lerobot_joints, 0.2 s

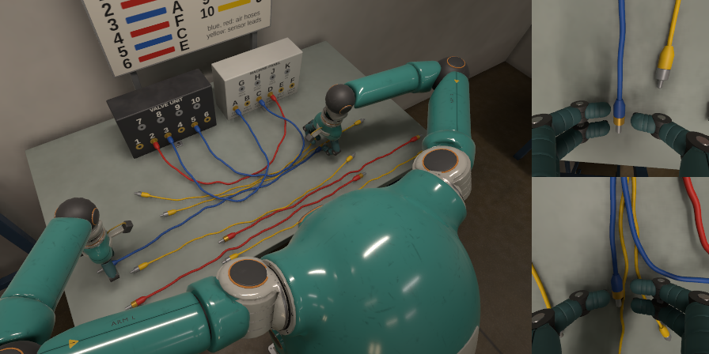R joints 91 77 -64 134 80 -88 69, 410 -210 26, 17 -5 -98, 97 19 16, 21, tips 0 -20 129, 12 18 130, -12 18 130. L joints 90 113 -80 121 95 -72 32, 375 455 20, 1 8 -100, -100 -4 -1, 21, tips 0 20 129, 12 -18 130, -12 -19 131. Torso joints 410. Base. Camera -64 307 850, 46 -31 -83, -53 -85 3
{"right_j1.pos": 91.2, "right_j2.pos": 76.6, "right_j3.pos": -64.4, "right_j4.pos": 134.3, "right_j5.pos": 80.2, "right_j6.pos": -88.0, "right_j7.pos": 68.9, "right_grip.pos": 16, "right_thumb_x.pos": 0.0, "right_thumb_y.pos": -19.5, "right_thumb_z.pos": 129.4, "right_index_x.pos": 11.5, "right_index_y.pos": 18.2, "right_index_z.pos": 130.5, "right_middle_x.pos": -11.5, "right_middle_y.pos": 18.4, "right_middle_z.pos": 130.3, "left_j1.pos": 89.6, "left_j2.pos": 113.0, "left_j3.pos": -80.4, "left_j4.pos": 120.8, "left_j5.pos": 95.2, "left_j6.pos": -71.6, "left_j7.pos": 31.8, "left_grip.pos": 17, "left_thumb_x.pos": 0.0, "left_thumb_y.pos": 19.7, "left_thumb_z.pos": 129.3, "left_index_x.pos": 11.5, "left_index_y.pos": -18.1, "left_index_z.pos": 130.3, "left_middle_x.pos": -11.5, "left_middle_y.pos": -18.6, "left_middle_z.pos": 130.7, "t1.pos": 410.1, "forward.pos": 0.0, "left.pos": 0.0, "turn_left.pos": 0.0}

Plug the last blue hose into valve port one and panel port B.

{"right_j1.pos": 88.4, "right_j2.pos": 77.1, "right_j3.pos": -65.3, "right_j4.pos": 136.2, "right_j5.pos": 74.8, "right_j6.pos": -85.1, "right_j7.pos": 67.8, "right_grip.pos": 16, "right_thumb_x.pos": 0.0, "right_thumb_y.pos": -19.5, "right_thumb_z.pos": 129.4, "right_index_x.pos": 11.5, "right_index_y.pos": 18.4, "right_index_z.pos": 130.5, "right_middle_x.pos": -11.5, "right_middle_y.pos": 18.3, "right_middle_z.pos": 130.3, "left_j1.pos": 87.9, "left_j2.pos": 112.0, "left_j3.pos": -81.4, "left_j4.pos": 121.1, "left_j5.pos": 93.3, "left_j6.pos": -69.2, "left_j7.pos": 33.6, "left_grip.pos": 17, "left_thumb_x.pos": 0.0, "left_thumb_y.pos": 19.6, "left_thumb_z.pos": 129.3, "left_index_x.pos": 11.5, "left_index_y.pos": -18.3, "left_index_z.pos": 130.2, "left_middle_x.pos": -11.5, "left_middle_y.pos": -18.8, "left_middle_z.pos": 131.1, "t1.pos": 410.1, "forward.pos": 0.0, "left.pos": 0.0, "turn_left.pos": 0.0}
